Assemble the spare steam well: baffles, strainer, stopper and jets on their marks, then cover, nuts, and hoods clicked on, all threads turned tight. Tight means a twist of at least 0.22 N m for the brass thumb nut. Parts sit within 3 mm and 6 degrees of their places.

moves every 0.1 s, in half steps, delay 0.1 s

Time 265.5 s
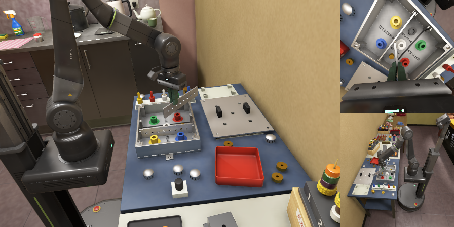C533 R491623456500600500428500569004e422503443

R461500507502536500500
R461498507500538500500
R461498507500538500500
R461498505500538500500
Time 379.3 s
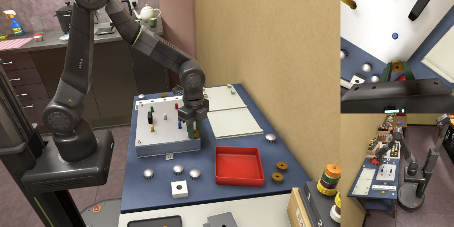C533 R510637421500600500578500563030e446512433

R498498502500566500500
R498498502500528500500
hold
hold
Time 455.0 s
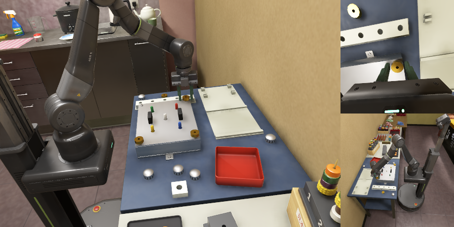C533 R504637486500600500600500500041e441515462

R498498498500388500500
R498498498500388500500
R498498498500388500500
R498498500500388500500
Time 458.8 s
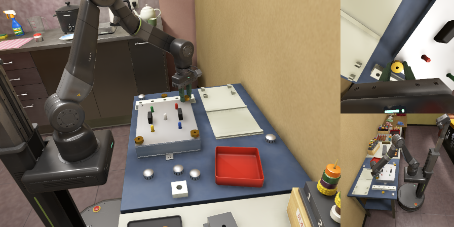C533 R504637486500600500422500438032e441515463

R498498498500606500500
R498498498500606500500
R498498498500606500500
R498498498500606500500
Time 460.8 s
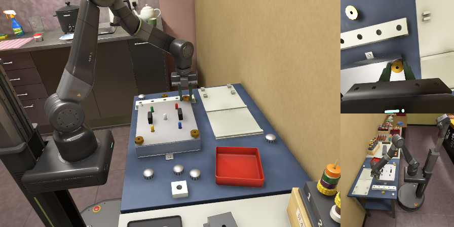C533 R504637486500600500599500486032e441515463

R498496498500526500500
hold
hold
hold
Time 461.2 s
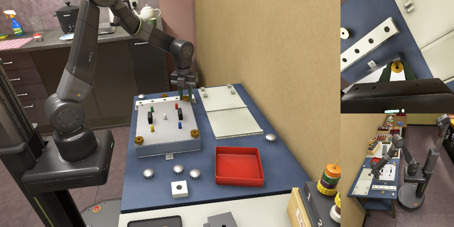C533 R504637486500600500592500461032e441515463

hold
hold
R498494498
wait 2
R498494498502504500510
R498494498502504500509
hold
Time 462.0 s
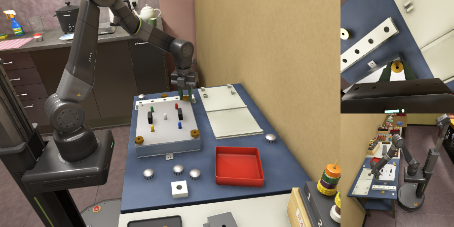C533 R504637486500600500592500460032e441515463

hold
hold
hold
R498500498500476500500
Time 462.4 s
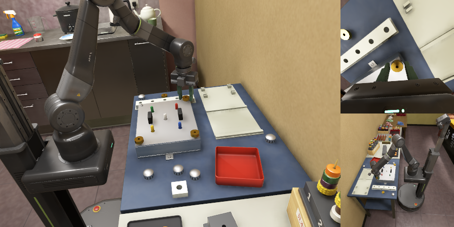C533 R504637486500600500591500459041e441515462

R498500498500430500500
R496500497500400500500
R498498500500390500500
R498498500500388500500
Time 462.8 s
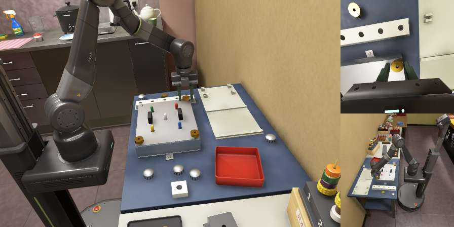C533 R504637486500600500599500511041e441515462

R498498498500388500500
R498498498500388500500
R498498498500386500500
R498498498500386500500
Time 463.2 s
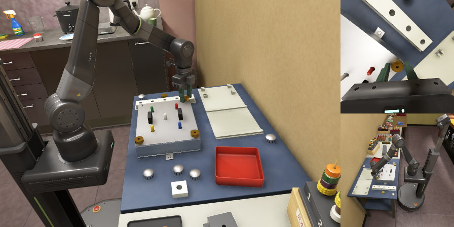C533 R505637486500600500558500581041e441515462

R496500497500388500500
R498498500500388500500
R498498500500388500500
R498488498500414500500
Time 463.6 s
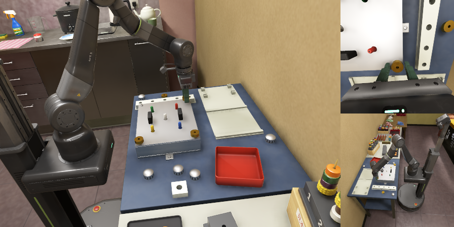C533 R505637486500600499478501598041e441515463

R498470498500458500500
R493444505502486500508
R483422518500492500500
R468428540500486500500
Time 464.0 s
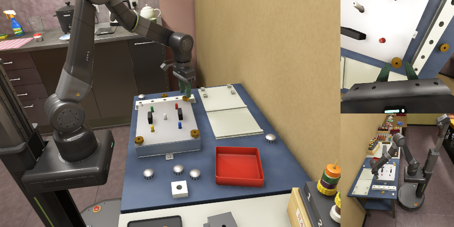C533 R504629487500600500449500586041e438513461

R450456568500476500500
R438482584500468500500
R433494589500466500500
R433498589500468500500
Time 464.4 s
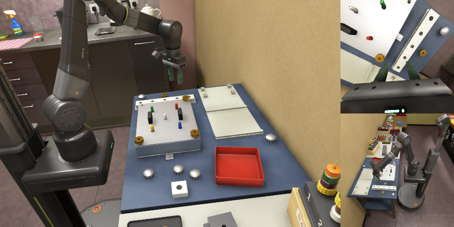C533 R493620502500600499434501575049e428510462

R435500590502468500500
R442518581502470500500
R450546566502476500500
R466576544500484502500
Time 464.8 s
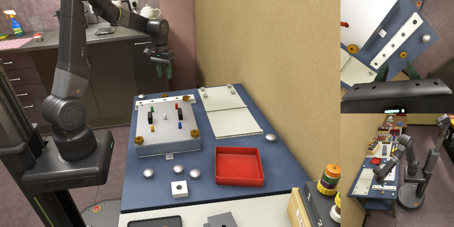C533 R480623521501600500419501558049e423511469

R485594518500492502500
R498590502
R499568496
R498540498502500498500
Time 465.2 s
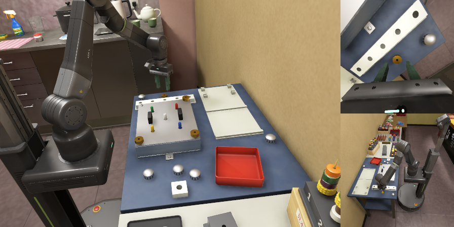C533 R477642525500600499416500553049e427517480

R498516498
R498504498
hold
R500500498
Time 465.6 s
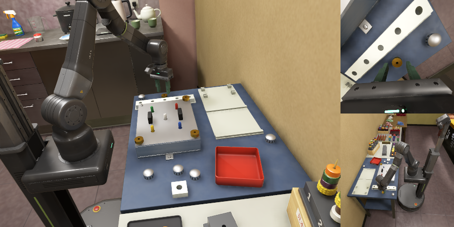C533 R477646525500600500415500553049e429519483

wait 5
R498500498
hold
hold
hold
R498512498
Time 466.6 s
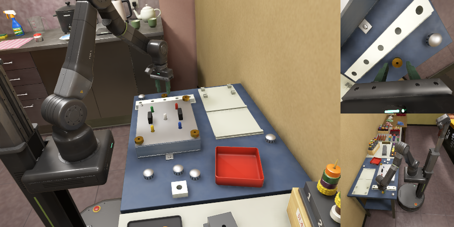C533 R477646525500600500415500553049e429520483

R498526498
R498532500
R498526498500500500460
R498516498500500500460
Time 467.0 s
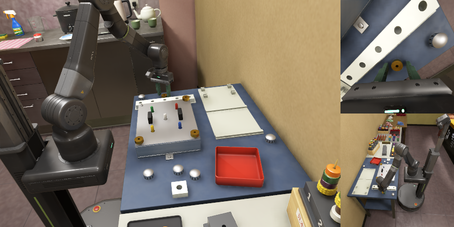C533 R477652525500600500415500553049e431522486

R498506498500500500460
hold
R498498498500500500464
hold
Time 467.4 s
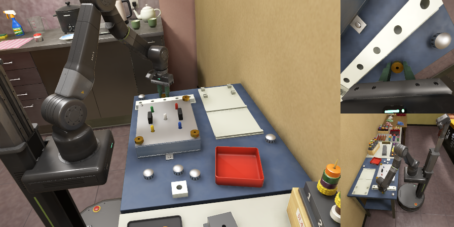C533 R477653525500600500415500553032e431523487

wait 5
R500482498
R498462498
R497436495
R493416491500496500500
R486414474500488500500
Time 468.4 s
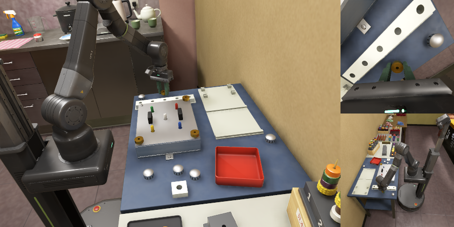C533 R477648525500600500415500553032e429519483

R475428452500482500500
R463456432500474500500
R457482421500468500500
R456496415500466500500
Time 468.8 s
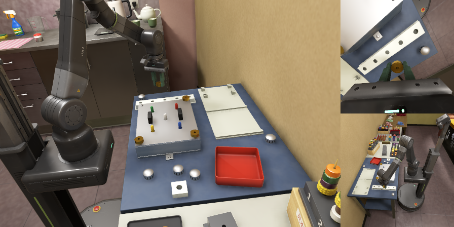C533 R472631516500600500409500542032e421510470

R456500415500466500500
R456500415500466500500
R455498417500468502500
R458498423498470502500
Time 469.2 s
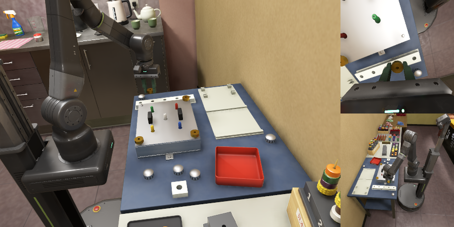C533 R462631498501600500401500517032e413504458

R465498434498474500500
R475498452500480500500
R482500469500488500500
R492502485
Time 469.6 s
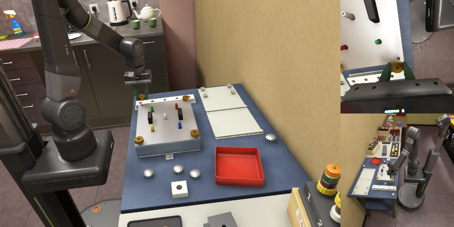C533 R455631484500600500400500498032e407501448

R499502496500498500500
hold
hold
hold
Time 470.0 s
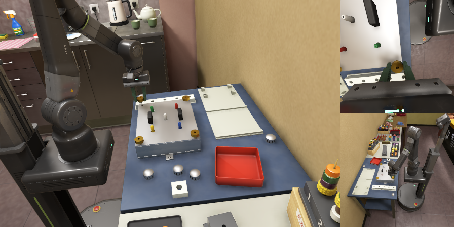C533 R454631482500600500400500495032e407501447

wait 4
R500512498
R500522498
R500526500
R500522500
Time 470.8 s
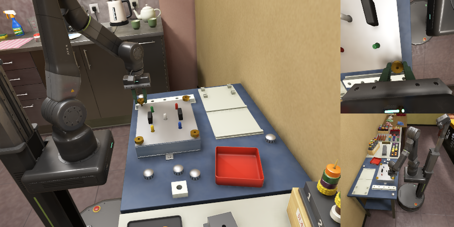C533 R454634482500600500400500495032e408502449

R498512498
hold
hold
R500506498500546500500
R498506500500590500500
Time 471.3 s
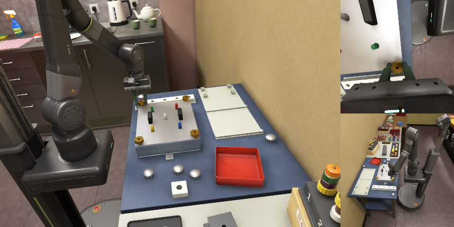C533 R454636482500600500400500495031e410502451

R498506500500608500500
R498506500500610500500
R498506500500610500500
R500506500500610500500
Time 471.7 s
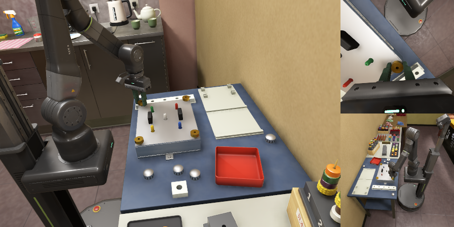C533 R454636482500600500422500563031e410502452

R500506500500610500500
R500506500500610500500
R500506500500610500500
R500506500500610500500
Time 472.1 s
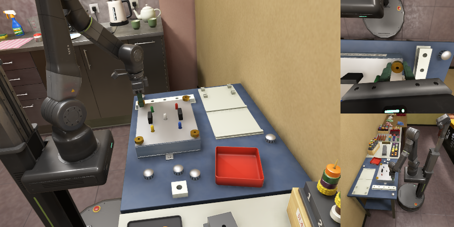C533 R453636482500600500491500600031e410502452

R500506500500610500500
R500506500500610500500
R500506500500610500500
R500506498500610500500
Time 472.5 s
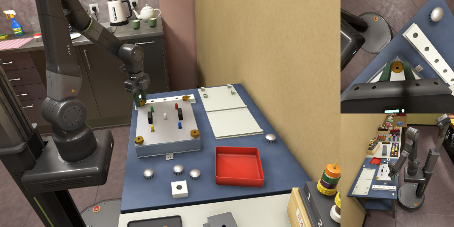C533 R454636483500600500566500575031e410502452

R500506498500610500500
R500506498500610500500
R500506498500610500500
R500506498500604500510
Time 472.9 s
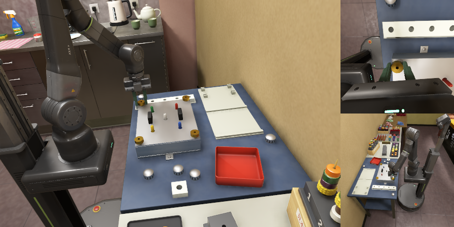C533 R454636483500600500600500504031e410502452

R500506498500568500509
R500506498500528500500
hold
hold
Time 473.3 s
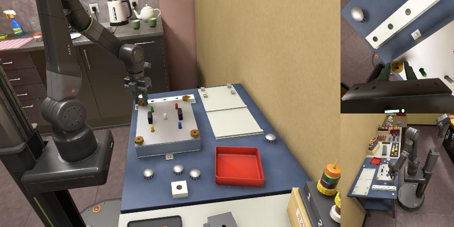C533 R454637482500600500590500455041e410502452

hold
hold
hold
R498498500500454500500
R498498498500408500500
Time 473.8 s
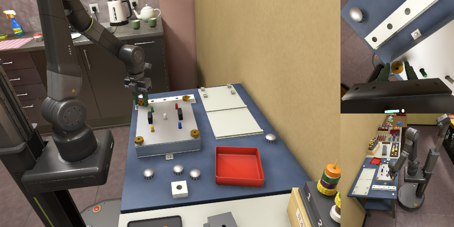C533 R454637482500600500589500455040e410502452

R500498498500390500500
R500500498500388500500
R500500500500388500500
R500500500500388500500
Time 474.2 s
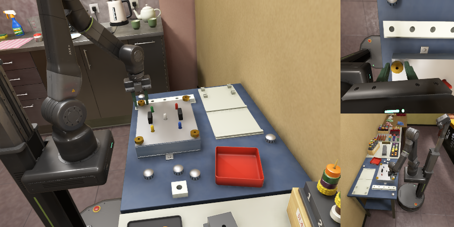C533 R454637482500600500596500528040e410502452

R500498498500388500500
R498498498500388500500
R498498498500388500500
R500500498500388500500
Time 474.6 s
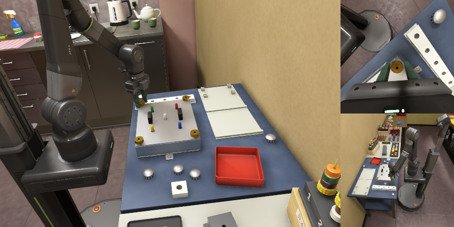C533 R454637482500600500544500590040e410502452

R500500498500388500500
R500500498500388500500
R498498500500386500500
R498498500500388500500
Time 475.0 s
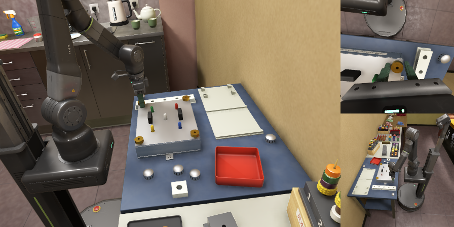C533 R454637482500600500463500593040e410502452

R500500498500388500500
R500500498500388500500
R500500498500388500500
R500498498500388500500
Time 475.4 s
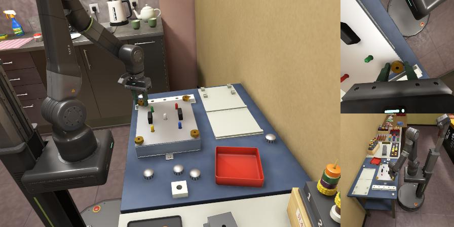C533 R454637482500600500410500544040e410502452

R500498498500388500500
R500498500500388500500
R500500500500388498500
R500500498500386498500
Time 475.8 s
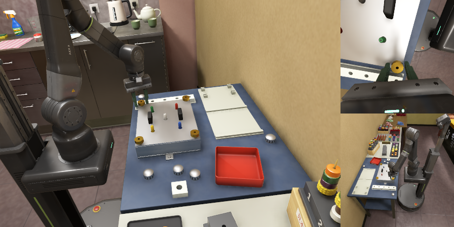C533 R454636482500600500411500454040e410502452

R498498498500386500500
R498498498500388500500
R500500500500388500500
R500500498500388500500
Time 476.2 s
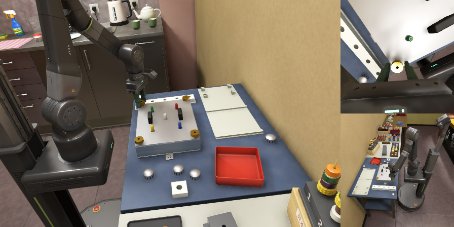C533 R454636482500600500475500403040e410502452

R500498498500388500500
R498498498500396500460
R498500500500432500500
R500500500500470500500
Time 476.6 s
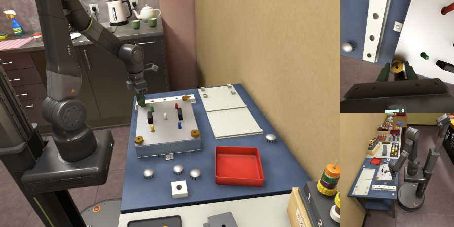C533 R454636482500600500553500415040e410502452

hold
R500500498500498500500
hold
hold
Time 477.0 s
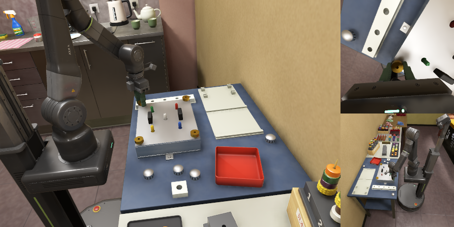C533 R454636482500600500564500423031e410502452

hold
hold
R500500500500546500500
R500500500500594500500
R500498500500612500500
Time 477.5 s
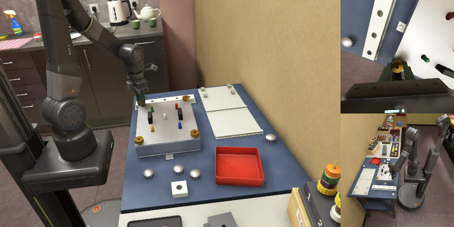C533 R454636482500600500545500411031e410502452

R500498498500612500500
R500498498500612500500
R500498498500612500500
R500498498500612500500
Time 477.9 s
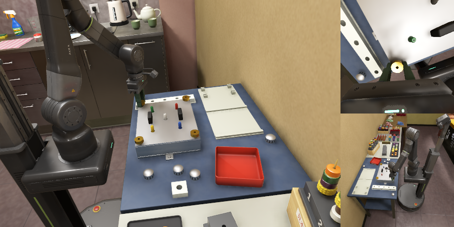C533 R454636482500600500474500403031e410502452

R500498498500612500500
R500498498500612500500
R500498498500612500500
R500498498500612500500
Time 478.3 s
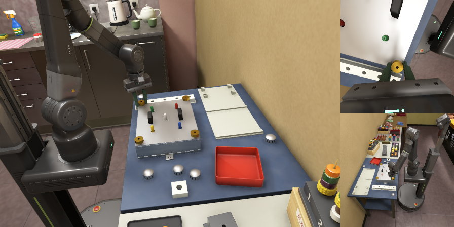C533 R454636482500600500407500464031e410502452

R500498498500614500500
R500498498500614500500
R500498498500612500500
R498498498500612500500
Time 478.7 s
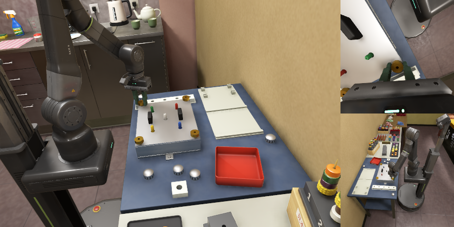C533 R454636482500600500411500545031e410502452

R498498498500612500500
R498498498500612500500
R498498498500612500500
R498498498500612500500
